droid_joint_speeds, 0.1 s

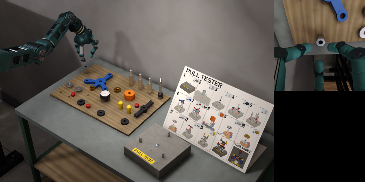R joints -1 61 47 -27 -77 -138, 708 -38 116, 1 0 -100, -74 68 -1, 38, tips 0 -27 152, 24 14 152, -24 14 152. Torso joints 684. Base. Camera -759 -1131 1271, 70 38 -61, 47 -88 -1

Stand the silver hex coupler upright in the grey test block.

[0.00, 0.03, 0.11, 0.01, -0.12, -0.06, 0.74, 0.000, 0.000, 0.000, 0.000, 0.000, 0.000, 0.000, 0.000, 0.000, -0.095, 0.000, 0.000, 0.00]
